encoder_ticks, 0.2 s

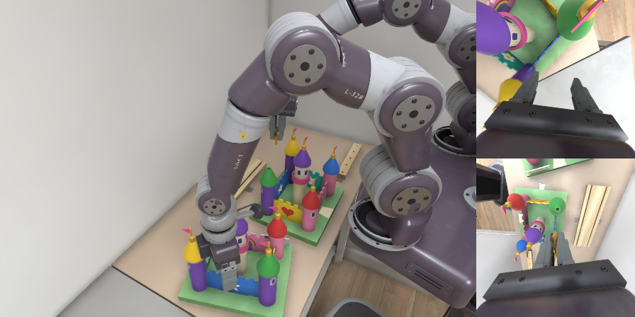R joints -35 25 24 75 -1 56 94, 434 72 288, 1 -1 -100, 86 52 0, 12. L joints 47 13 39 106 0 21 20, 272 421 171, -1 0 -100, -92 40 1, 64. Torso joints 750. Base. Camera -78 678 784, 60 -54 -59, -68 -73 -3
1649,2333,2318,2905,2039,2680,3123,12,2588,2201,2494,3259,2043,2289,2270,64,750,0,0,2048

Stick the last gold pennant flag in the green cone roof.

1618,2378,2317,2879,2044,2658,3186,0,2587,2201,2495,3259,2043,2291,2269,64,749,0,0,2048
